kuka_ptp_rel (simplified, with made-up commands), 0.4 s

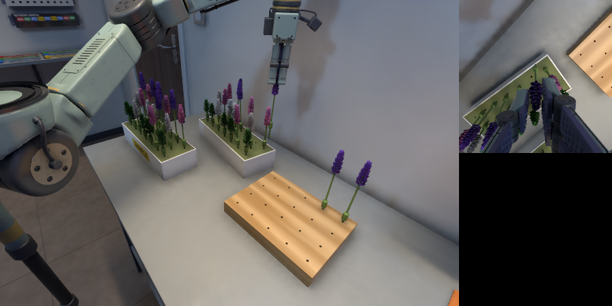R joints -36 117 79 69 67 108 4, 785 -30 284, 0 -1 -100, -69 -73 0, 14. Torso joints 613. Base. Camera 297 -447 461, 52 64 -56, 79 -61 2

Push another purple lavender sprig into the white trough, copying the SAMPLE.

PTP_REL {A1 -11.46, A2 0.52, A3 -4.38, A4 10.39, A5 -2.92, A6 -0.14, A7 -3.75}
GRIP(11.2)
